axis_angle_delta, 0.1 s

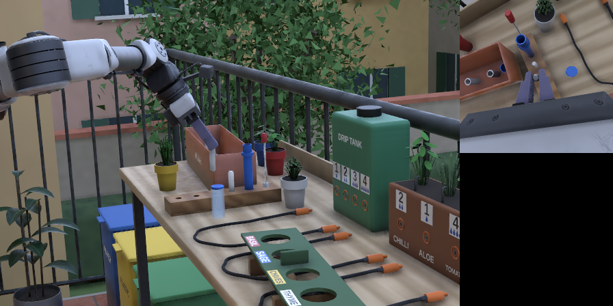R 706 -66 143, 54 -8 -84, -16 -99 -1, 11. Base. Camera 341 -1628 467, 24 95 -21, 96 -26 -5

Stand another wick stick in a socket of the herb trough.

position: 0.7 2.9 3.7; rotation: 0.00 0.00 1.00 2.0; gripper: 0.9
